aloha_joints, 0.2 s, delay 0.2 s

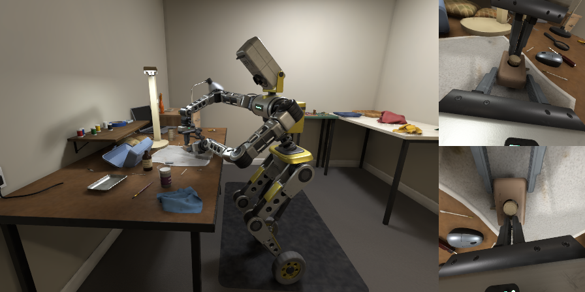R joints 104 46 -121 87 -78 70 -93, 496 -279 50, 0 0 -100, 78 63 1, 5. L joints 48 4 -77 82 -156 23 25, 463 -218 32, 43 -84 -34, -89 -45 0, 60. Torso joints 296. Base. Camera 550 1095 424, -19 -94 -28, -98 20 0
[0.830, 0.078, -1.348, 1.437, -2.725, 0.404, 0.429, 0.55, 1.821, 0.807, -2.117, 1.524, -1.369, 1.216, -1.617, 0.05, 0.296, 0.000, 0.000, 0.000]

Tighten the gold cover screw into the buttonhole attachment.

[0.830, 0.077, -1.347, 1.437, -2.725, 0.406, 0.429, 0.41, 1.868, 0.810, -2.182, 1.559, -1.348, 1.182, -0.764, 0.00, 0.295, 0.000, 0.000, 0.000]
